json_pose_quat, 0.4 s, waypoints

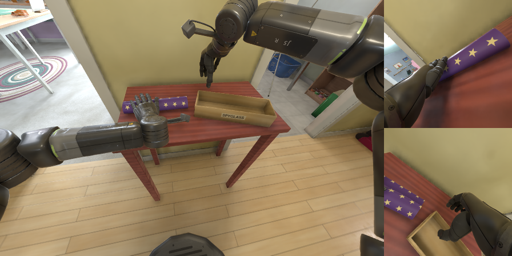R 677 -160 128, 0 0 -100, 100 1 0, 65, tips 15 7 124, 21 87 125, 4 87 125, -13 87 122, -27 89 109. L 642 66 -22, 46 13 -88, -84 -25 -48, 28, tips 55 -105 72, 26 -143 97, 5 -153 102, -17 -145 97, -40 -123 85. Base. Head -10 32. Camera 229 -16 368, 65 -15 -75, -17 -98 5
{"right": {"position": [0.677, -0.160, 0.128], "rotation": [0.001, 0.705, 0.710, -0.001], "gripper": 0.065, "thumb": [0.015, 0.007, 0.124], "index": [0.021, 0.087, 0.125], "middle": [0.004, 0.087, 0.125], "ring": [-0.013, 0.087, 0.122], "little": [-0.027, 0.089, 0.109]}, "left": {"position": [0.642, 0.066, -0.022], "rotation": [0.194, -0.776, 0.580, -0.150], "gripper": 0.028, "thumb": [0.055, -0.105, 0.072], "index": [0.026, -0.143, 0.097], "middle": [0.005, -0.153, 0.102], "ring": [-0.017, -0.145, 0.097], "little": [-0.040, -0.123, 0.085]}, "base": [0.000, 0.000, 0.000], "head": [-0.178, 0.556]}

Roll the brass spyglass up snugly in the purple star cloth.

{"right": {"position": [0.678, -0.161, 0.127], "rotation": [0.000, 0.705, 0.710, -0.001], "thumb": [0.015, 0.006, 0.124], "middle": [0.004, 0.086, 0.125]}, "left": {"position": [0.725, 0.070, -0.025], "rotation": [0.193, -0.776, 0.582, -0.147], "gripper": 0.029, "thumb": [0.055, -0.103, 0.076], "index": [0.027, -0.143, 0.097]}}
